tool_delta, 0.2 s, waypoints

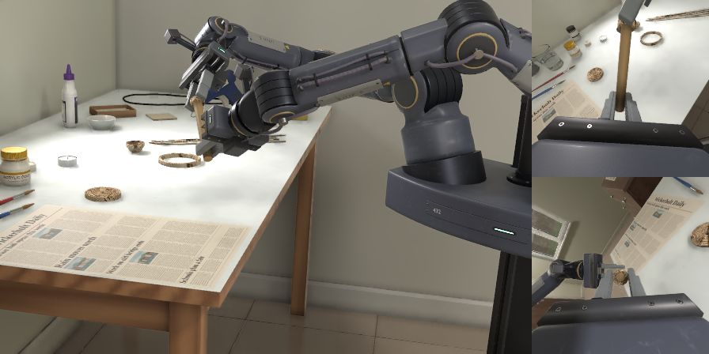R -122 263 1434, -9 45 -89, -57 71 41, 27. L -92 338 1339, -54 57 62, 84 28 47, 15. Camera 463, 1 28 96, 100 -5 0

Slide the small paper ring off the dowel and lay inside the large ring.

R505501490492502518473 L489499498500497500485
